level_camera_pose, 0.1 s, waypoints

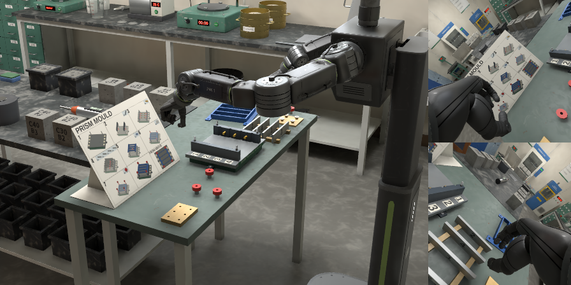R 242 850 2376, 0 100 0, -92 0 40, 25, tips 13 20 104, 20 58 105, 5 58 105, -8 34 56, -18 32 50. L -129 734 1762, 0 100 0, 72 0 -69, 11, tips 14 -23 91, 14 -56 92, 6 -37 62, -8 -34 56, -18 -33 50. Base. Camera 1815, 0 41 91, 100 1 0
R560713844500600500408500540025t500500500i500500500m500500500r500500500l500500500 L468684691500600500572500431011t500500500i500500500m500500500r500500500l500500500 B500500500

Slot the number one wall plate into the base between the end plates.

R559723838500600500408500540022t500502499i500499500m500498499 L468684691501600502573500431011l501499499
